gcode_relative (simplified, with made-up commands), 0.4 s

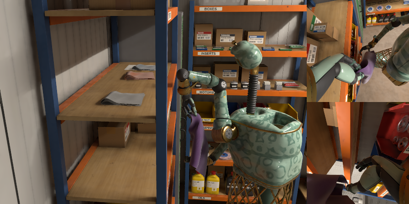R 236 207 1089, -53 60 60, 62 76 -21, 50, tips 13 8 105, 18 71 105, 4 71 105. L 169 281 1362, -65 -13 -75, -76 8 65, 0, tips 15 -35 102, 18 -48 104, 4 -48 104. Camera -743 1250 1856, 74 -59 -31, -62 -78 -1

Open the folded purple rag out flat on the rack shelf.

T1 G91 G1 X-12.1 Y14.3 Z14.4 A0.0 B0.0 C0.0 S44.3
T1 M100 (thumb) -0.1 4.3 0.0
T1 M100 (index) 0.0 -3.5 0.0
T1 M100 (middle) -0.7 -0.8 -0.2
T2 G91 G1 X0.0 Y0.0 Z0.0 A0.0 B0.0 C0.0 S0.0
